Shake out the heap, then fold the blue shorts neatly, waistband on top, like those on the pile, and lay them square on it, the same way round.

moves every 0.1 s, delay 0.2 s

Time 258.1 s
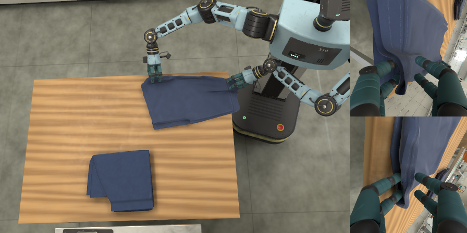C573 R455897419502564423531426440020t518482631i519518630m481518631r481482631e524835476 L552898408421559482445419478021t519519631i519481631m481481631r481519631e648852364

Rt500505499i500492498m500492498r500508498
Rt500507498i500490497m500489497r500511497
hold
Ri500497499m500497499r500503499
R501499500t500500501i500500501m500501501r500499501
R501499499i500502501m500502501r500498501
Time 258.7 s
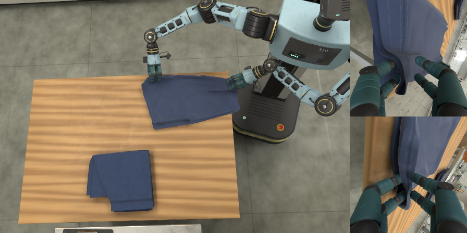C573 R455897419502564423531426440005t518488629i519510628m481509628r481491629e524835476 L552898409421559482445419478020t519518631i519481631m481482631r481519631e648852364

Rt500499501i500502501m500503501r500497501
Ri500502501m500502501r500498501
Rm500502501r500498501
Ri500502501
Rt500499501r500499501
R501499501m500501501r500499501
R500499503 L504499501
R499499505 L507499502
R498498509 L511498503
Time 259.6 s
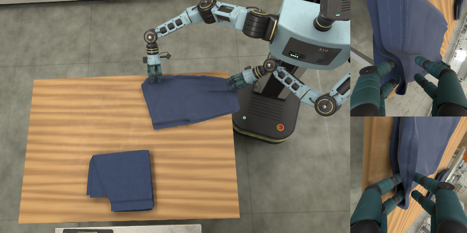C573 R455897419502564423531426440010t518487631i519513630m481513630r481488631e524835476 L552898409421559482445419478020t519518631i519481631m481482631r481519631e648852364

R498497511t500501500 L514498504
R498496513 L516496504
R499494513 L516496504
R500493512m500499500 L516495504
R501493511 L516495505
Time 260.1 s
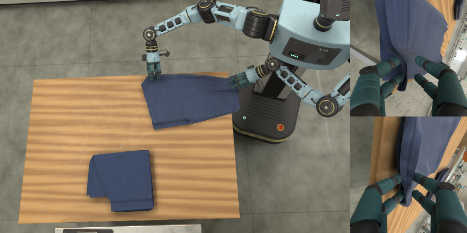C573 R454897422502564423531426440010t518487631i519513630m481513631r481487631e524835476 L556897409421559482445419478020t519518631i519481631m481482631r481519631e650853363

R501492510r500501500 L516494505
R502490509i500499500 L515493504
R502488509 L514492504
R503487508 L514491504
R503486507 L514491503
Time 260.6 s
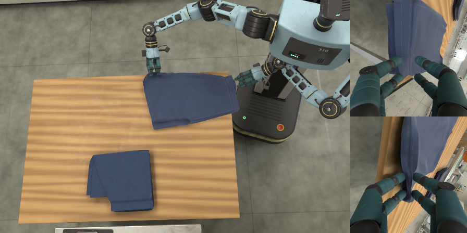C573 R454894427502564423531426440010t518487631i519514630m481513631r481488631e524833478 L563895411421559482445419478020t519518631i519481631m481482631r481519631e654853361

R503486506 L513491503
R503487505t500495500i500505501m500506500r500494500 L511492503
R503490503 L508494502
L505496501
Rm500502500
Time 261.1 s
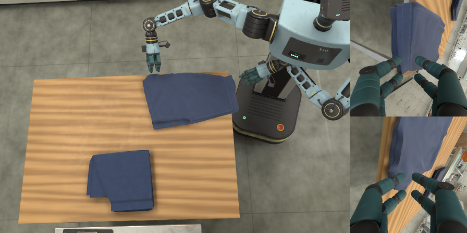C573 R454888430502564423531426440011t518486631i519514631m481513631r481487631e526830481 L568891412421559483445419478020t519518631i519481631m481482631r481519631e656853360

hold
hold
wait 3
R503491495503500500500t500495500i500505500m500505500r500495500
R506483488507501499500e502490508
R511473478512502498500 L501500500
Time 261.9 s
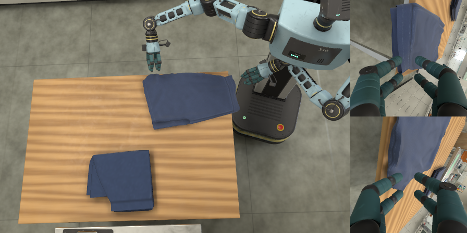C573 R455887430502564423531426440020t518482631i519518631m481518631r481482631e527830482 L569890413421559482445419478020t519518631i519481631m481482631r481519631e656853359

R514468470516503498500
R517470463518503498500
R518477458519502498500
R520485454519502498500e478470488
R521491451519502499500e475476481
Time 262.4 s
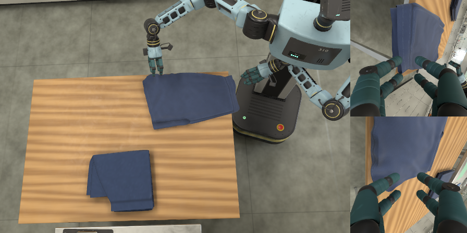C573 R459877420502578438526440425029t518477631i519523631m481523631r481477631e526820486 L569890413421559482445419478020t519518631i519481631m481482631r481519631e656853359

R523494449520501500500e472478474
R524496447520501501500e469480466
R523497446520501501500e466484455
R520498445519502501500
R517503445519502501500
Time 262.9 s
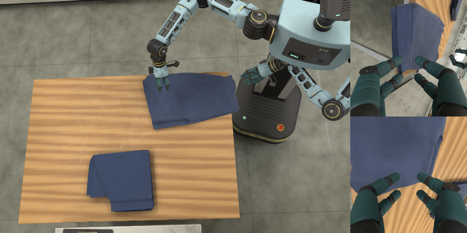C573 R467874399502593463524464410029t518477631i519523631m481523631r481477631e515809479 L569890412421559482445419478020t519518631i519481631m481482631r481519631e656853359

R515510446518501502500
R512521449517500502500
R510528454515500503500
R507528464512500502500
R505522475508500502500
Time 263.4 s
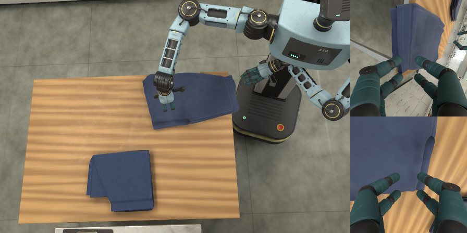C573 R472877378501599488522488403029t518477631i519523631m481523631r481477631e502804453 L569890412421559482445419478020t519518631i519481631m481482631r481519631e656853359

R503512487
hold
hold
hold
hold
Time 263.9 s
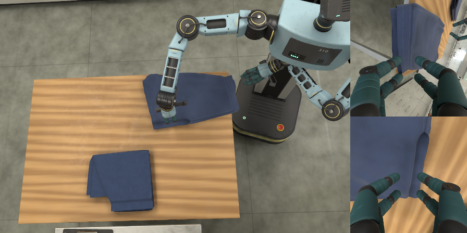C573 R473886367500600500523500403029t518477631i519523631m481523631r481477631e499805435 L569890412421559482445419478020t519518631i519481631m481482631r481519631e656853360

hold
R502502500500501500500
R504505500500503500500
R506509500500504500500
R507512499500505500500
R507514499500506500500
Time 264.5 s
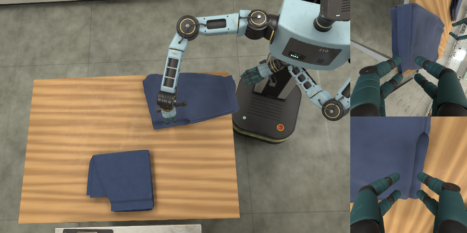C573 R474887367500600500521500402029t518477631i519523631m481523631r481477631e499805435 L569890412421559482445420478020t519518631i519481631m481482631r481519631e656853359

R506516499500506500500
R505516500500506500500
R504516501500505500500
R502516501
R502516500
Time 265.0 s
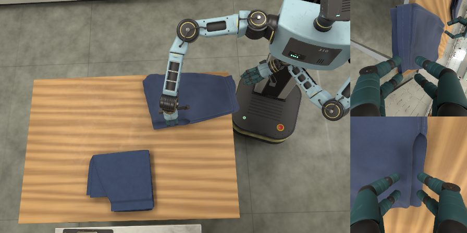C573 R476894367500600500512500401029t518477631i519523631m481523631r481477631e499806432 L569890412421559482445420478020t519518631i519481631m481482631r481519631e656853359

R501513500
R501509501
R501505501
hold
hold
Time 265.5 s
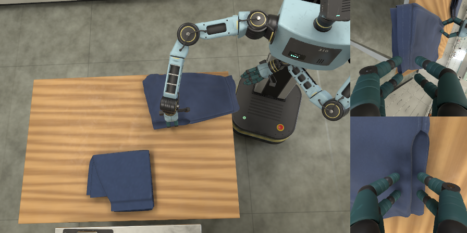C573 R476900367500600500511500401029t518477631i519523631m481523631r481477631e499808430 L569890412421559482445420478020t519518631i519481631m481482631r481519631e656853359

hold
Rt500505500i500494500m500495500r500505500
hold
Rt500505500i500494500r500505500
Rt500505500i500494500m500495500r500505500
Rt500505500i500494500m500495500r500505500
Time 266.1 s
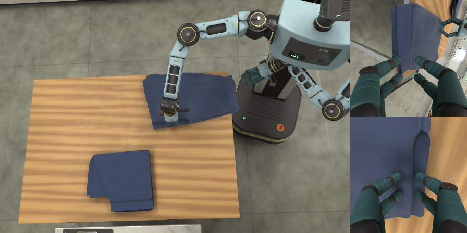C573 R476901367500600500511500401020t518482631i519518631m481519631r481481631e499808430 L569890412421559482445420478020t519518631i519481631m481482631r481519631e656853359

Rt500505500i500494500m500495500r500505500
Rt500505500i500494500m500495500r500505500
Rt500505500i500494500m500495500r500505500
Rt500505500i500494500m500495500r500505500
Rt500505500i500494500m500495500r500505500
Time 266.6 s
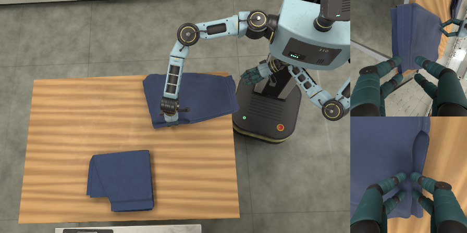C573 R476901367500600500511500401005t518489631i519510631m481513631r481488631e499808430 L569890412421559482445420478020t519518631i519481631m481482631r481519631e656853359

Rt500506500i500494500m500495500r500505500
Rt500506499i500494499m500496500r500505500
Rt500507499i500494499m500495500r500505500
Rm500495500r500506500
Rm500494499r500507499
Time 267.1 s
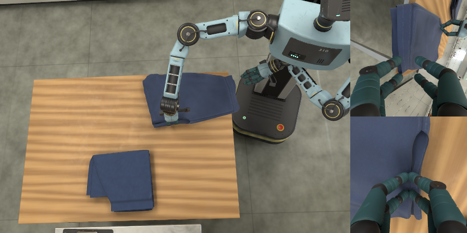C573 R476900367500600500511500401000t518493632i519506633m481507631r481493632e499808430 L569890412421559482445420478020t519518631i519481631m481482631r481519631e656853359

Rt500507497i500491496m500494497r500507497
Rt500512494i500483492m500486493r500514492
Rt500516492i500476488m500480489r500521488
Rt500517491i500475486m500478488r500523487
Ri500475486
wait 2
R501497500501500501500
R501495500
R501491500503500501500
R501488501504500501500
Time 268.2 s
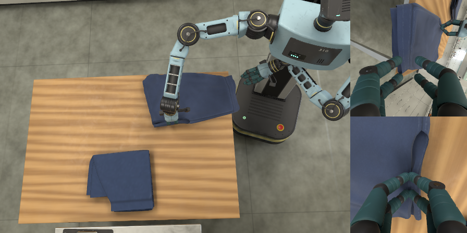C573 R476900367500600500511500401000t518495632i519505633m481506632r481495632e499808430 L569890412421559482445420478020t519518631i519481631m481482631r481519631e656853359

R501489500504500501500
R502491500503500500500
hold
R501497501501500500500
Rt500501499i500499498m500498499r500501499
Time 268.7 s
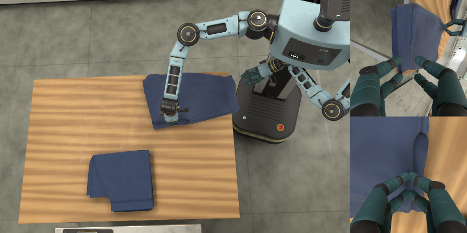C573 R476897367499600505511505401000t518495632i519505633m481506632r481495632e499807429 L569890412421559482445419478020t519518631i519481631m481482631r481519631e656853359

hold
Ri500498498m500498499r500501499
hold
Ri500495498m500496498r500504498
hold
Rt500502498
Ri500496498m500497499
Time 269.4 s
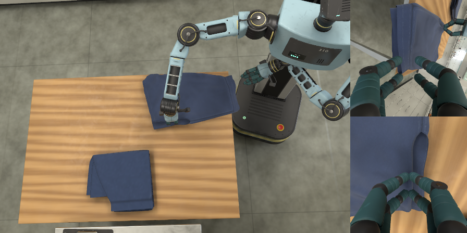C573 R476896367499600506511506401000t518494632i519507632m481506632r481493632e500807428 L569890412421559482445420478020t519518631i519481631m481482631r481519631e656853359

R502498505t500497499i500501498m500502499r500498499
R502497508t500487500i500511499m500512500r500488499
R502497508t500482500i500517499m500517499r500483499
Ri500516500m500516500r500484500
hold
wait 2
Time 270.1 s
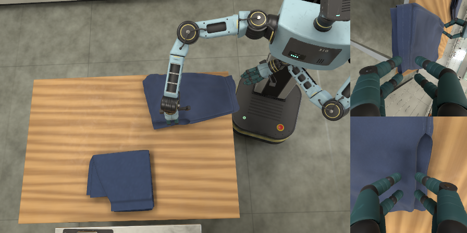C573 R476896369499600506511506401026t518478631i519521631m481520631r481479631e499807431 L569890412421559482445420478020t519518631i519481631m481482631r481519631e656853359

hold
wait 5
R501501501
R501502501
R501505501
R501507501
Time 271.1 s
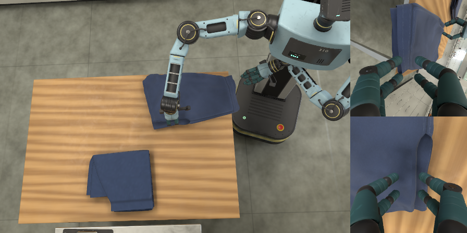C573 R476896369499600506511506401034t518475631i519525631m481525631r481475631e499807431 L569890412421559482445420478020t519518631i519481631m481482631r481519631e656853359

R501508501
R501508500
R501508500
R501508501e501499495
R502506501
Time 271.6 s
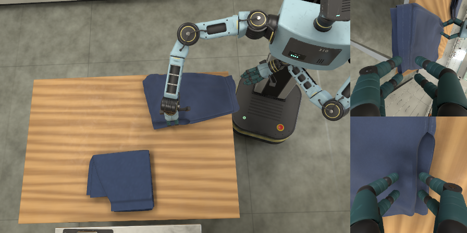C573 R476899369499600506511506401034t518475631i519525631m481525631r481475631e499808429 L569890412421559482445420478020t519518631i519481631m481482631r481519631e656853359

R501504500
hold
hold
hold
hold
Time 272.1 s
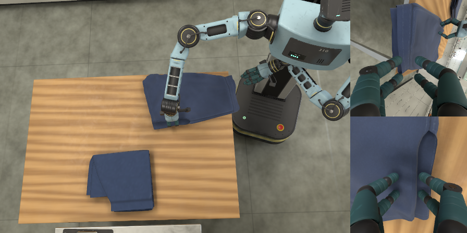C573 R476902369499600506511506401034t518475631i519525631m481525631r481475631e500808428 L569890412421559482445420478020t519518631i519481631m481482631r481519631e656853359

R502499499t500506500i500495500m500494500r500506500
R502499497
R502499496t500506500i500495500m500494500r500506500
R502499496t500506500i500495500m500494500r500506500
R502499496t500506500i500495500m500494500r500506500
R502500496t500506500i500495500m500494500r500506500
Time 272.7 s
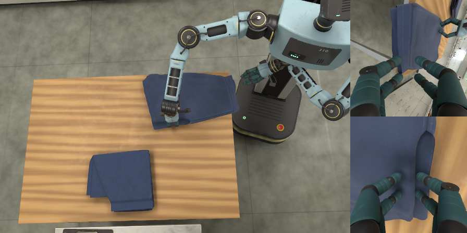C573 R476902368499600506511506401022t518482631i519520631m481519631r481481631e500808427 L569890412421559482445420478020t519518631i519481631m481482631r481519631e656853359

R502500497t500506500i500495500m500494500r500506500
R502499497t500506500i500495500m500494500r500506500
R502499497t500506500i500495500m500494500r500506500
Rt500506500i500495500m500494500r500506500
R501499498t500506500i500495500m500494500r500506500
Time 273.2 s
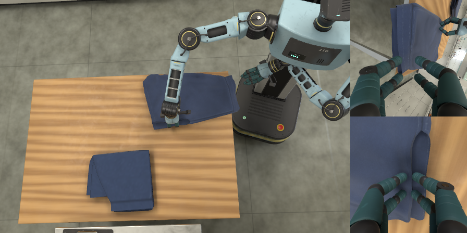C573 R477902366499600506511506401006t518491632i519513631m481511631r481489632e500808425 L569890412421559482445420478020t519518631i519481631m481482631r481519631e656853359

Rt500507499i500494499m500494499r500507499
Ri500493499m500492499r500508499
R501500500t500504498i500497498m500494498r500507498
Rt500509496i500489495m500488494r500512494
Rt500514493i500481491m500481490r500519490
Rt500517491i500476488m500476486r500524486
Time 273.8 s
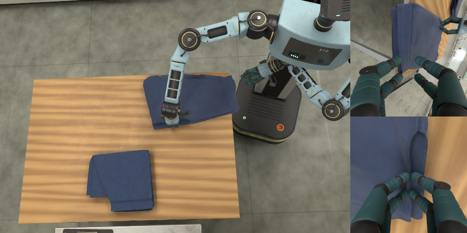C573 R477902365499600506511506401000t518495632i519512632m481508633r481492633e500809424 L569890412421559482445419478020t519518631i519481631m481482631r481519631e656853359

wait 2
R501498500m500476487
R501496500
R501494500
R501493499
R501493496
R502494494
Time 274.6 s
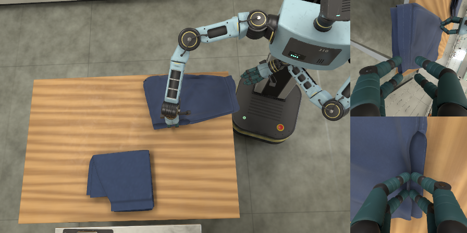C573 R476901365499600506511506401000t518495632i519511632m481508633r481493633e500808424 L569890412421559482445420478020t519518631i519481631m481482631r481519631e656853359

R503495492
R503497492
R503498492
R503498492
R504498492
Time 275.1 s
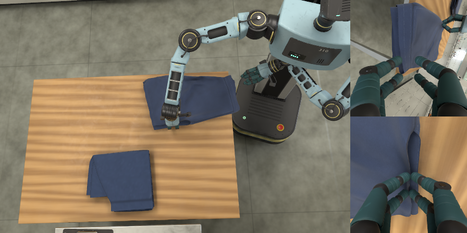C573 R477899362499600506511506401000t518495632i519511632m481508633r481493633e500808423 L569890412421559482445420478020t519518631i519481631m481482631r481519631e656853359

R504498492
R503499494
R503499496
R502499498
hold
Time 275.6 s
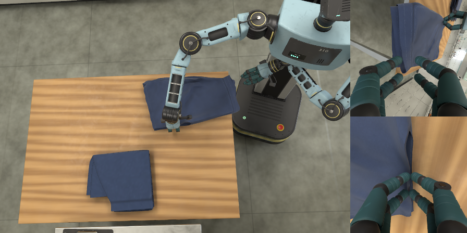C573 R478899359499600506511506401000t518495632i519511632m481508633r481493633e501809420 L569890412421559482445420478020t519518631i519481631m481482631r481519631e656853360

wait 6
Rt500516492i500477489m500477487r500523487
Rt500508495i500485493m500486492r500514492
Rt500496498i500497498m500499497r500501497
Rt500490498i500504499m500507498r500493498
Rt500490499i500505500m500508499r500492499
Rr500492500
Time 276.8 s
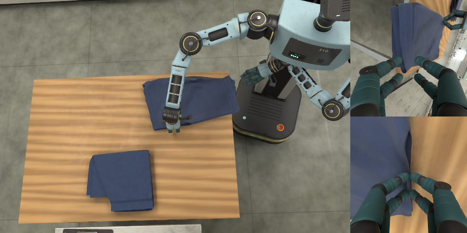C573 R478899358499600506511506401000t518494632i519510631m481508632r481492632e501809419 L569890412421559482445420478020t519518631i519481631m481482631r481519631e656853360

Rm500503500r500496500
Rt500500501r500499500
hold
Rt500501500
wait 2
R501493501t500491500i500509500m500508500r500492500
R502485501t500484500i500516500m500515500r500485500
R502475500m500514500
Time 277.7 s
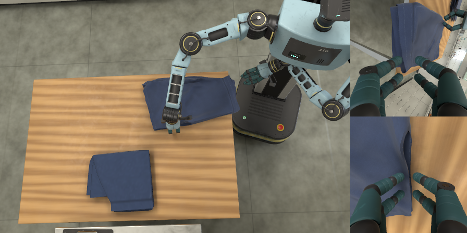C573 R478899358499600506511506401013t518485631i519515631m481515631r481485631e501809419 L569890412421559482445420478020t519518631i519481631m481482631r481519631e656853360

R502468501
R502463502
R503461504
R504461506
R506462508
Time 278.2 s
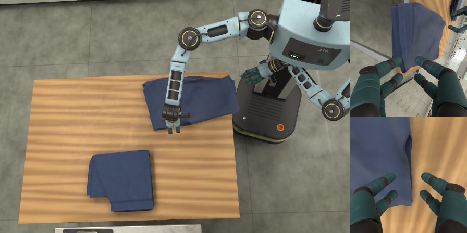C573 R478889358499600506511506401045t518469631i519530631m481530631r481470631e500805423 L569890412421559482445420478020t519518631i519481631m481482631r481519631e656853360

R508463510
R509464512
R510464514
R510466514
R509472513
